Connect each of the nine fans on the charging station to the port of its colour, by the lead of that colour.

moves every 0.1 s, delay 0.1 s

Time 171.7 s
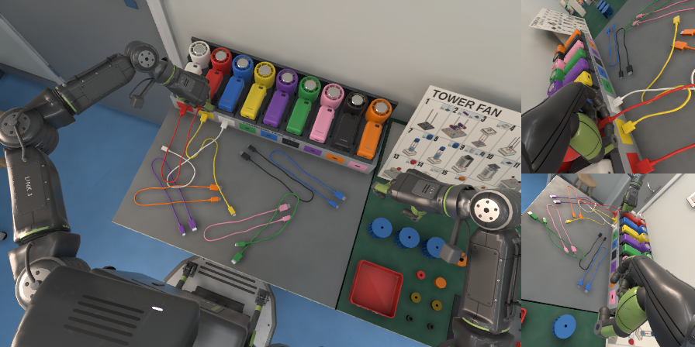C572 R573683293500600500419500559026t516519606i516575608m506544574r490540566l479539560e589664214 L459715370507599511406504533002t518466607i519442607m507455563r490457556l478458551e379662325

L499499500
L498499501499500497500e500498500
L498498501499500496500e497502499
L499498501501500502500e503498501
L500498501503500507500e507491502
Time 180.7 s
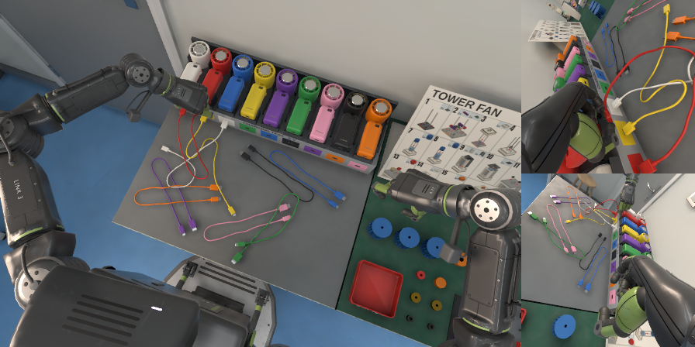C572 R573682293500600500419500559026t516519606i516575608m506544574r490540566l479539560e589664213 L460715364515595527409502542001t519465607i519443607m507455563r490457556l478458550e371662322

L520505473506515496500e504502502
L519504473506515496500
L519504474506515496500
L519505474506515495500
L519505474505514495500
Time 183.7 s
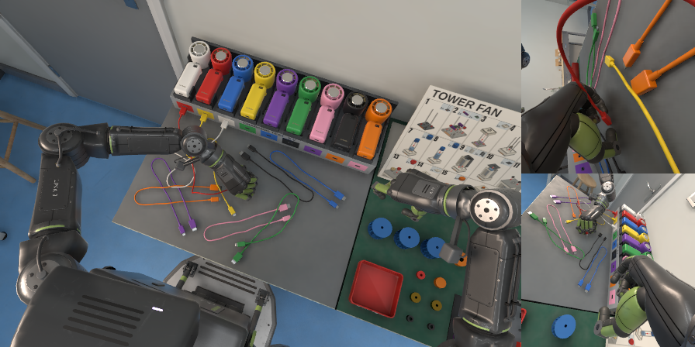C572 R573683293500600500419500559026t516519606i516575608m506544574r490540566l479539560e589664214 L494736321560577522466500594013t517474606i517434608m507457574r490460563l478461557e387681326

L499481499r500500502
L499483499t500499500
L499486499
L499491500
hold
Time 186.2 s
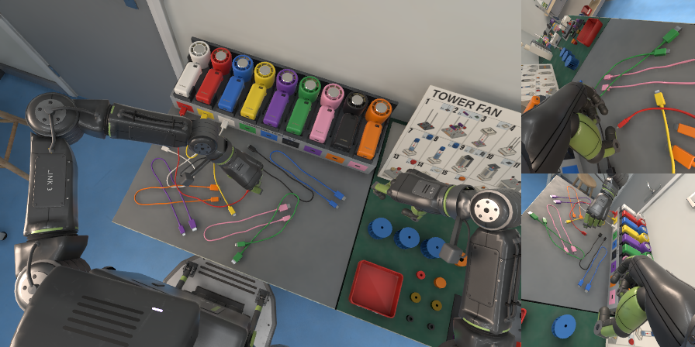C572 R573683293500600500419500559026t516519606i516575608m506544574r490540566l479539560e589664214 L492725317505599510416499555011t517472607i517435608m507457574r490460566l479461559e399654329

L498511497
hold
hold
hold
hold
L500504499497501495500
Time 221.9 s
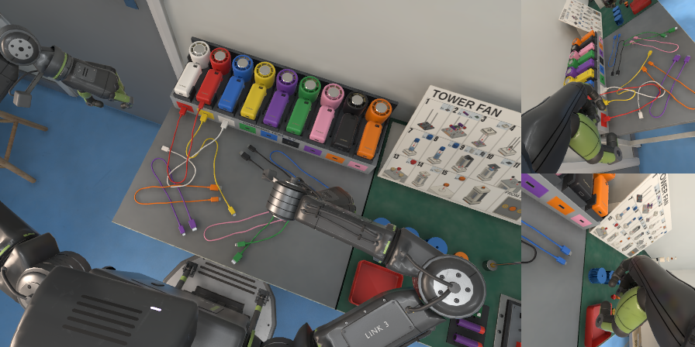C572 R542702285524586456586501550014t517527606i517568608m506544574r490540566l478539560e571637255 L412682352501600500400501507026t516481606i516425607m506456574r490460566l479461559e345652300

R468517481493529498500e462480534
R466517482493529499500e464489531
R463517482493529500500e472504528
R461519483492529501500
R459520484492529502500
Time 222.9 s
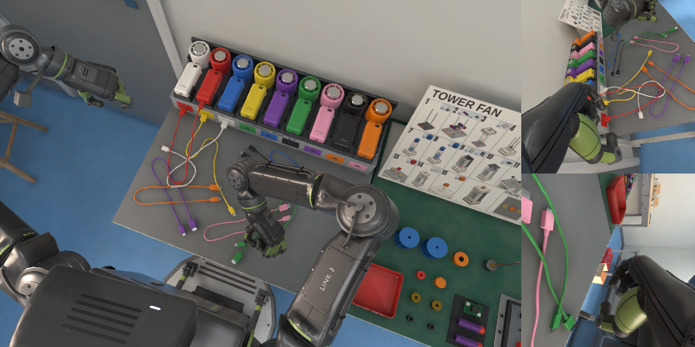C572 R498721270465570438587501451014t517527606i517568608m506544574r490540566l478539560e548645279 L412682352501600500400501507026t516481606i516425607m506456574r490460566l479461559e345652300

R469513496496518504500
R481508498498512503500
R492503498
hold
hold
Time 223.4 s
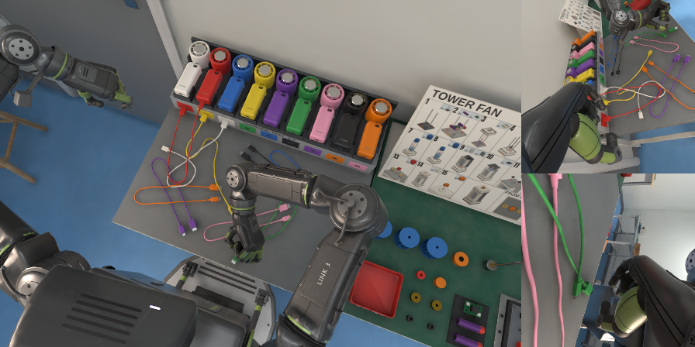C572 R485726269448566445573501432014t517527606i517568608m506544574r490540566l478539560e547654282 L412682352501600500400501507026t516481606i516425607m506456574r490460566l479461559e345652300

R501500499500500501500
hold
hold
hold
L502499498
hold
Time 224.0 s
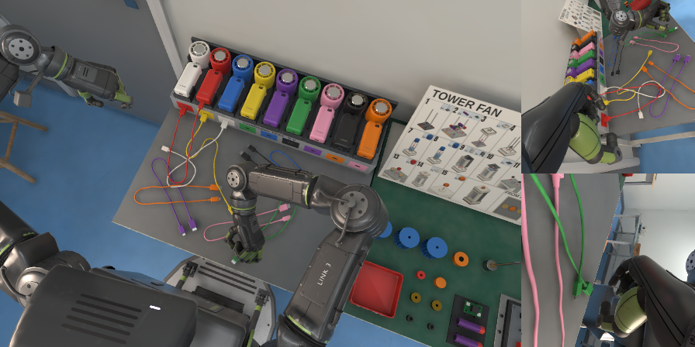C572 R485727269447565445573501432014t517527606i517568608m506544574r490540566l478539560e547654282 L413683352501600500400501507026t516481606i516425607m506456574r490460566l479461559e345652300

L501498498
hold
hold
R501507497500498500500
R501514494500497501500
R501515493500496501500
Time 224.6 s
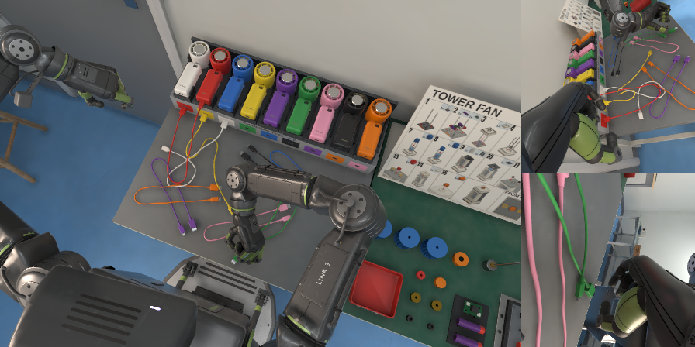C572 R485730268448565444574502433014t517527606i517568608m506544574r490540566l478539560e546657282 L413682352501600500400501507026t516481606i516425607m506456574r490460566l479461559e345652300

R501512494500496501500
R500507496
hold
hold
hold
R499505500500500499500
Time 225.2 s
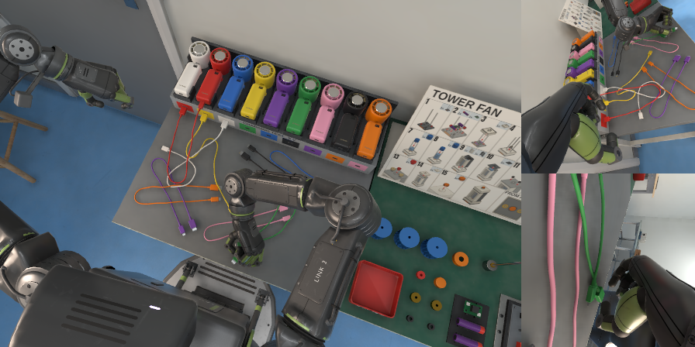C572 R485733266450564442577502436014t517527606i517568608m506544574r490540566l478539560e545659283 L413682352501600500400501507026t516481606i516425607m506456574r490460566l479461559e345652300

R498510500501501499500
R498511498
R499508498e494503503
R500504499
R500504499t501505500i501496501
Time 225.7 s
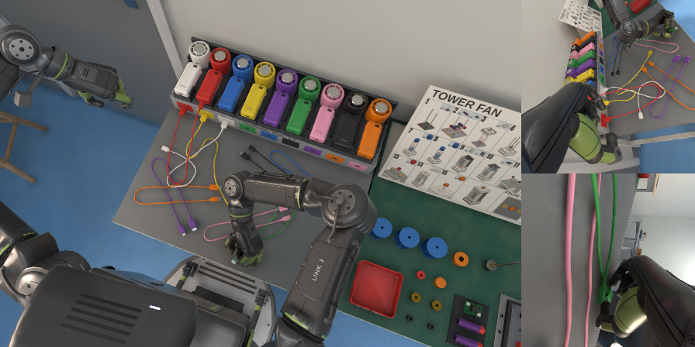C572 R484737266450565443576501435014t517527606i517568607m506544574r490540566l478539560e543661284 L413682352501600500400501507026t516481606i516425607m506456574r490460566l479461559e345652300

R500504499500500500500
hold
Ri500496501
hold
Rt501497500i501495500
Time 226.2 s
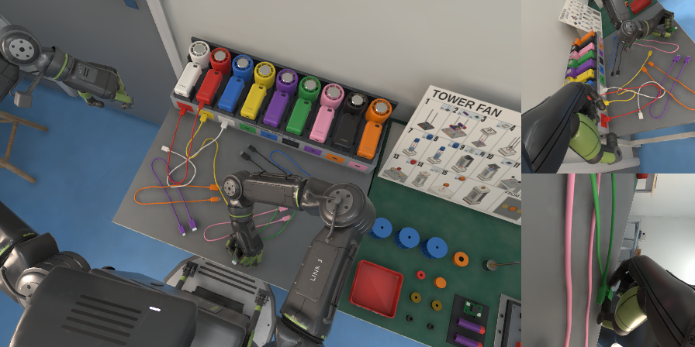C572 R485737266451565442576500436009t517531606i517567607m506544574r490540566l478539560e543661284 L413682352501600500400501507026t516481606i516425607m506456574r490460566l479461559e346652300

hold
hold
hold
Rt501502500i501498500r500500499l501500499
Rt501506498i501494498m500500497r500500497l501500497
Rt501509497i501491497
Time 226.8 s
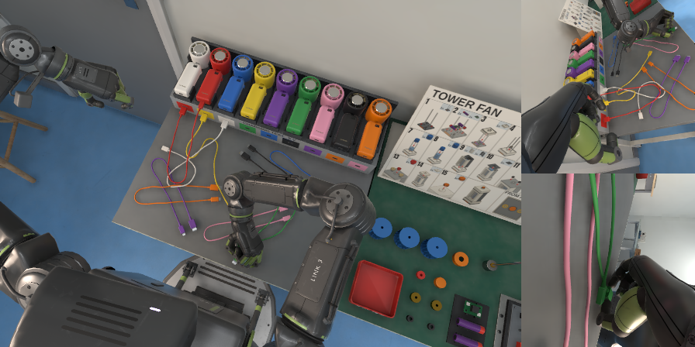C572 R485737266451565442576500436010t517530605i517566607m506544574r490540566l479539559e543661284 L413682352501600500400501507026t516481606i516425607m506456574r490460566l479461559e345652300

R499499500m500500497r500500497l501500497
R500490500m500500497r500500497l501501497
R500482499t501505499i501493498m500500497r500500497
R500479499t501504499i501495498m500500497r500500497l500500498
R500484499t500501500i500497499m500500497r500500497l500500498
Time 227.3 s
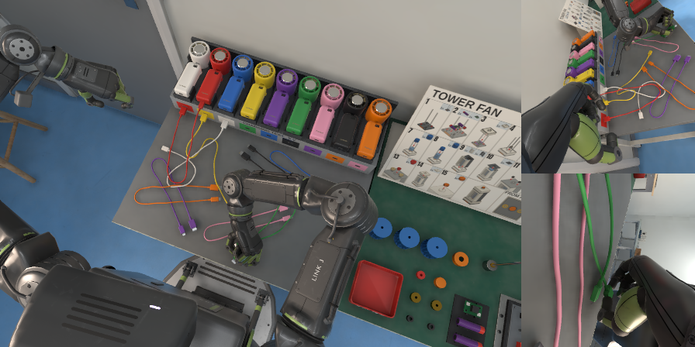C572 R484732266450565443576501435004t518534605i518562607m507544569r491540561l479540555e544657284 L413682352501600500400501507026t516481606i516425607m506456574r490460566l479461559e345652300

R501492498m500500497l500500498
Rt500502499i501496499m500500497r499501498l500501498
Rt500503499
hold
Rt500504499m500501499r500502499l500501499
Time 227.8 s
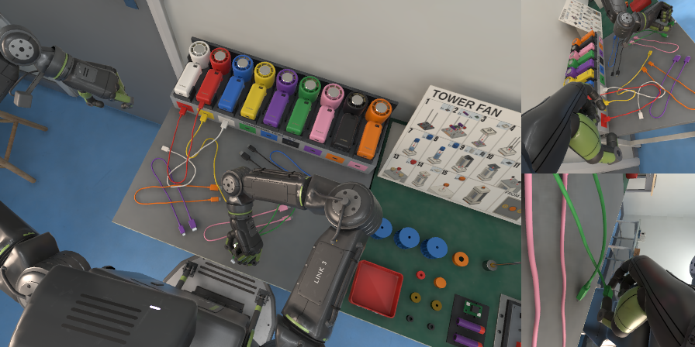C572 R484729266450565443576501435004t518533605i518562607m507544564r490541558l479540552e545656283 L413682352501600500400501507026t516481606i516425607m506456574r490460566l479461559e345652300

R500499499
R501495501502495500500t500505499i501495498
R502489503503488499500t500505498m500500499r500501499l500501500
R503482505505481498500i501494497
R503478507506476497500t500505498
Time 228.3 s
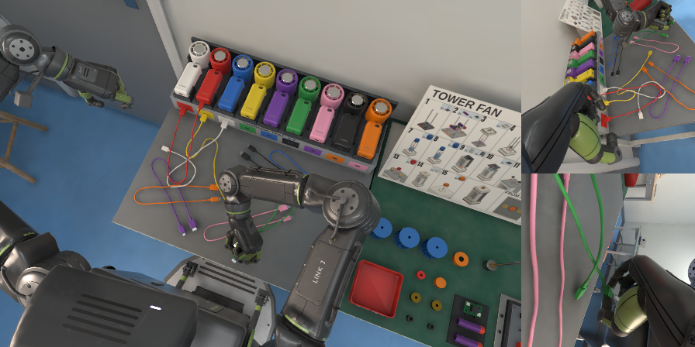C572 R485726267458567439584502445004t518534606i519562608m507545563r490543557l478542551e540651285 L413682352500600500400500507026t516481606i516425607m506456574r490460566l479461559e345652300

R504475507507472497500
R504475507507471497500
R505475508506472498500
R505475509506472498500e486487500
R505474511505471499500e494494500
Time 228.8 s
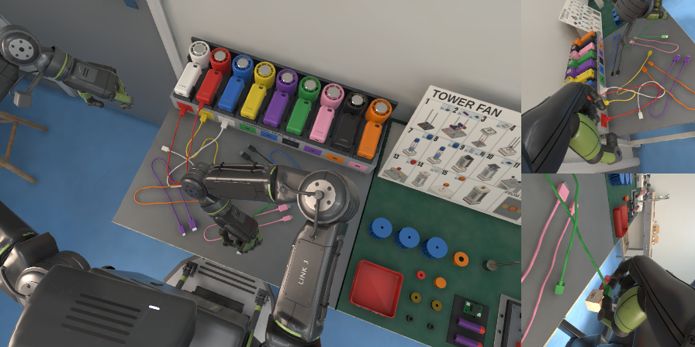C572 R489713272495576435600502495004t518534606i519562608m507545563r490543556l478542551e529640285 L413682352501600500400501507026t516481606i516425607m506456574r490460566l479461559e345652300

R506474513504471500500t501506498i501493497
R507475514504471500500t501508497i501492496e491477493
R507475515503471500500t501509496i501490495e491469489
R506474516503470501500t501510495i502489494e496470486
R507474516503470501500t501512494i502488493e499467482
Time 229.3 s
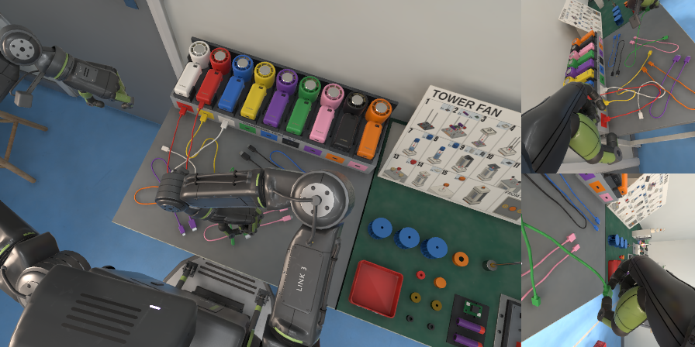C572 R493700281529581448587501550004t518534606i518562608m507545563r490543556l478542551e526628281 L413682352501600500400501507026t516481606i516425607m506456574r490460566l479461559e345652300

R508474516502471501500i503487493e498460475
R507474515501471500500i502487493e498457468
R506475514501471499500e501462467
R506476513501471499500e512476473
R506476512501470499500e522488479
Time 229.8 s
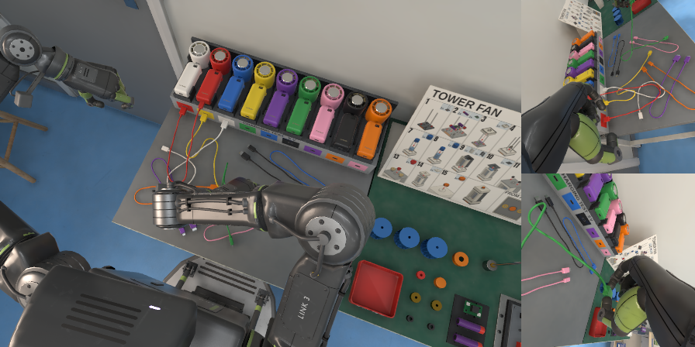C572 R497686292551582473547499588004t518534606i518562608m507545563r490543556l478542551e529609265 L413682352501600500400501507026t516481606i516425607m506456574r490460566l479461559e345652300

R506477511501470498500e527494481
R505477511500471498500e529497481
R505478510500471497500
R505477509501471497500
R505477508501471497500e538512481
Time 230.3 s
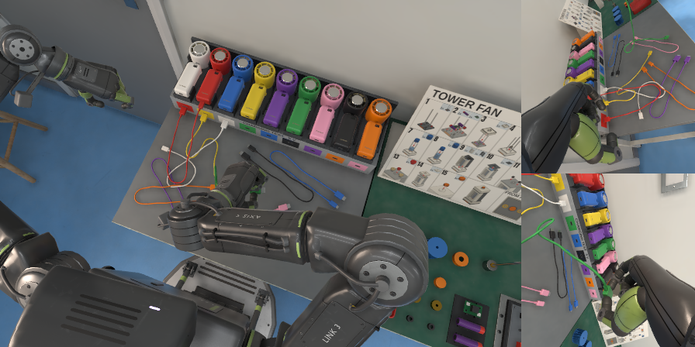C572 R500674300561579506492499600004t518534606i518562608m507545563r490543556l478542551e546608254 L413682352501600500400501507026t516481606i516425607m506456574r490460566l479461559e345652300

R504477506501471496500e538516482
R504477505502471496500e536517479
R503477503503471496500e534517476
R502476501504471496500
R501476499505472496500
